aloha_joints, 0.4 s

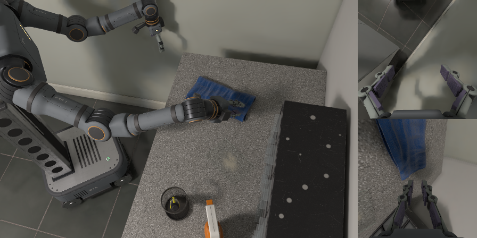R joints 53 40 53 50 -70 43, 716 -526 954, 73 11 -68, 61 34 71, 20. L joints 48 -16 51 -11 -100 10, 623 75 763, 0 0 -100, 0 100 0, 106. Torso joints 614. Camera 384 -1047 1949, 12 50 -86, 91 -40 -11
[0.838, -0.272, 0.890, -0.184, -1.743, 0.172, 1.00, 0.921, 0.703, 0.922, 0.879, -1.229, 0.747, 0.19, 0.614]

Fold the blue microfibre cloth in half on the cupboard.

[0.837, -0.272, 0.891, -0.184, -1.743, 0.171, 1.00, 0.931, 0.705, 0.927, 0.876, -1.242, 0.753, 0.19, 0.614]
